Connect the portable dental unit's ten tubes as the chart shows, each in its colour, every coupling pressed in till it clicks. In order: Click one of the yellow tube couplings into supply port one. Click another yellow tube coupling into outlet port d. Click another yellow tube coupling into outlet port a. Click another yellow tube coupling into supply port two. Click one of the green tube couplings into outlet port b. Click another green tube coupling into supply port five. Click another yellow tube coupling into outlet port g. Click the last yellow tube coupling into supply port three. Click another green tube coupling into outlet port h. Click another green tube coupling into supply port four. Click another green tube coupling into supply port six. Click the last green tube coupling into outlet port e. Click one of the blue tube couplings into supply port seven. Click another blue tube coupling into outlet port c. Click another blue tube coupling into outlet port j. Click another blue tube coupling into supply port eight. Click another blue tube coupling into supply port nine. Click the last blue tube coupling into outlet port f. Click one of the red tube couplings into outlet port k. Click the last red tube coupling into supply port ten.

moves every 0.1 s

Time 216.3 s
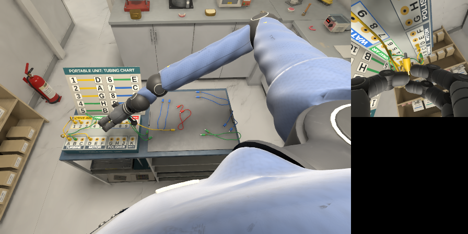C559 R410678352423563505470470410000t500488659i515510660m485504660e573591394 E475558

R477540477506503506500
R490534485
R496527493
R497520497
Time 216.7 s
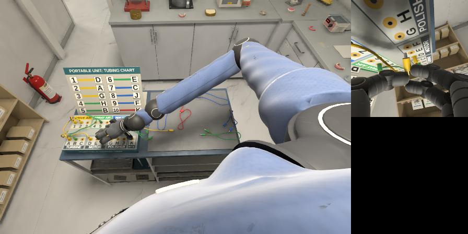C559 R403693346420559510469473409000t500488659i515510660m485503660e566608388 E475558

R498511498
hold
hold
hold
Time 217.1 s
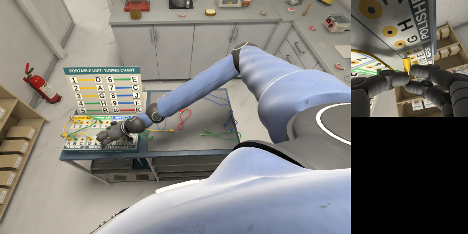C559 R403696345420559510469473409000t500488659i515510660m485503660e566611387 E475558

hold
hold
hold
R500499500
hold
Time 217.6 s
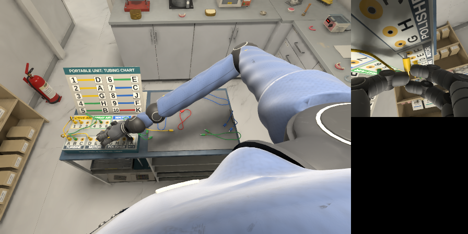C559 R403696346420559510469473409000t500488659i515510660m485503660e566611387 E475558

hold
hold
R500504500e500499500
R500509501e500502499
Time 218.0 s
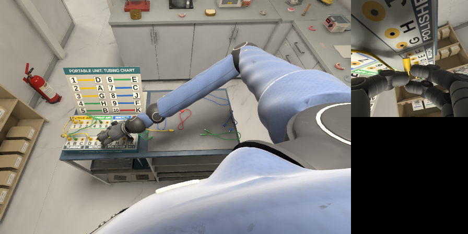C559 R403698346420559510469473409000t500488659i515510660m485503660e566611387 E475558

R500509501e501503499
R501508499e501503498
R500506499
R500505498
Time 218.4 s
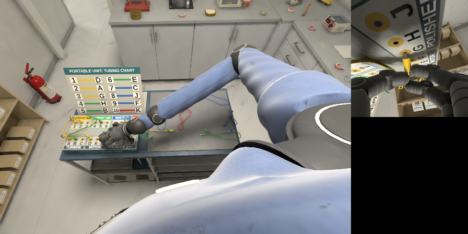C559 R403702346420559510469473409000t500488659i515510660m485503660e566612386 E475558

hold
R502501498
R504500498
R507499497t500504498m500498499
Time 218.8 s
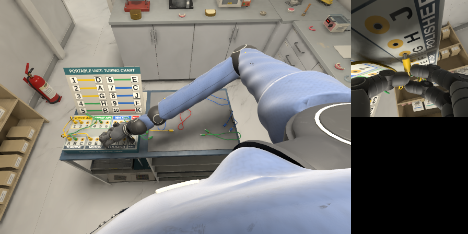C559 R404702346420559510469473409000t500488659i515510660m485503660e567613386 E475558

R509498496
R510498495
R509500495i500495498m500497499
R508501495t500505497i500495497
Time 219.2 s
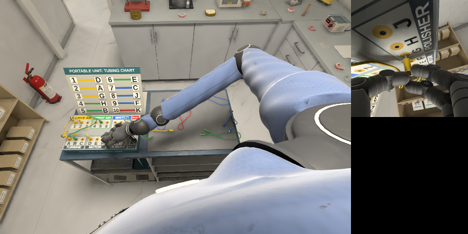C559 R407700345419558510469473409000t500488659i515511661m485503659e570612386 E475558

hold
Rt500506496i500494496m500496498
R502502497t500507496
Ri500493496
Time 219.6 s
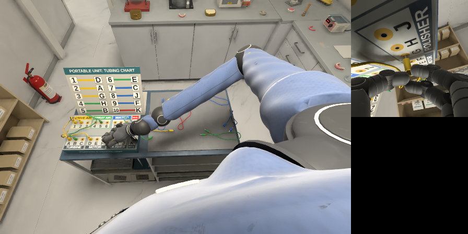C559 R408700345419558510469473409000t500488659i515511661m485503659e571612386 E475558

Rt500508495m500495497
R502503497i500492496
R502505497t500509495i500492495m500494497
R502507497t500509494
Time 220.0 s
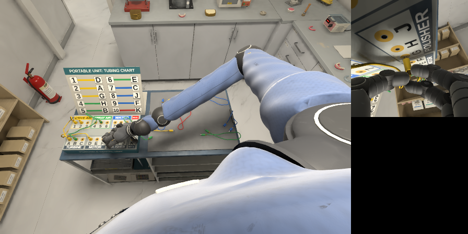C559 R408701345419558510469473409000t500489659i515511661m485503659e571613386 E475558

R502508497i500491495
R502509497t500510494m500493496
R502510497i500490494
R501509498t500511493m500492496
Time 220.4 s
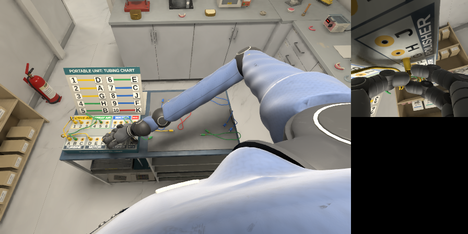C559 R408703345419558510469473409000t500489659i515511661m485503659e571614385 E475558

R502507497e500500501
Ri500489494
Rt500512492i500489493m500491495
R502506497
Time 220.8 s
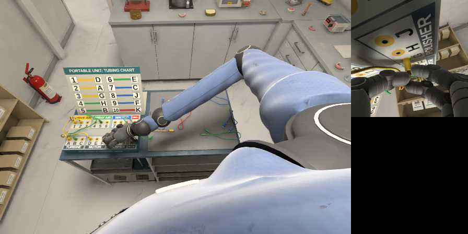C559 R408702345419558510469473409000t500489659i515511661m485503659e570613386 E475558

R502504497t500507494i500493495m500497497
R502501497t500497499i500503498m500509500
R502499497t500489500i500510499m500518501
R502498497t500487501i500512500m500519502
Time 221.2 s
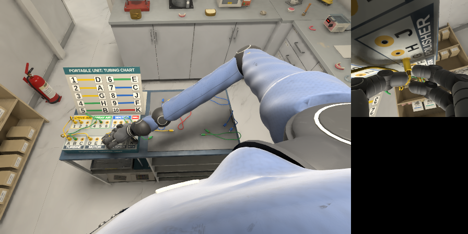C559 R408702345420559510469473409009t500483658i515516660m485514659e571613386 E475558

R503497498t500487501m500514501
R503495498t500494500i500505500m500506500
R506489497t500499500
R509484497
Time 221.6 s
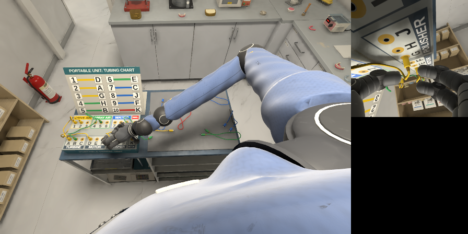C559 R411699344420559510469473409026t500475659i515523660m485523660e573611386 E475558

R512482497e514487503
R512482497e514486503
R507488498
hold
